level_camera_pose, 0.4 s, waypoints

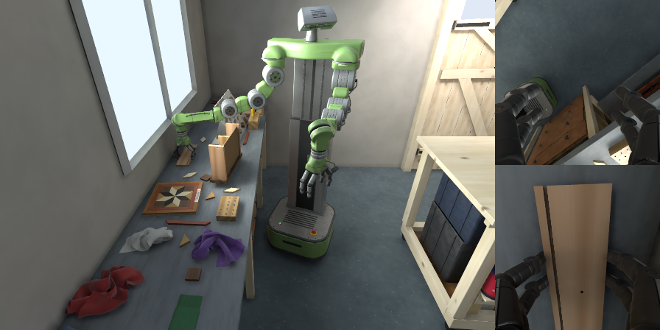R -438 895 1630, 0 100 0, -100 0 7, 73, tips 18 -46 146, 18 43 146, -18 43 146, -18 -46 146. L 250 709 987, 1 100 0, -78 1 -62, 102, tips 19 59 147, 18 -59 147, -18 -59 147, -18 59 147. Base. Camera 1729, -2 51 86, 100 5 0
R391724658500600500400500507073t500500500i500500500m500500500r500500500 L563677497501600500422501438102t500500500i500500500m500500500r500500500 B500500500

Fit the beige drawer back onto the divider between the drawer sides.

R391714658500600500400500508058t500541490i500441474m500442475r500562474 L554673505491599514433504426103
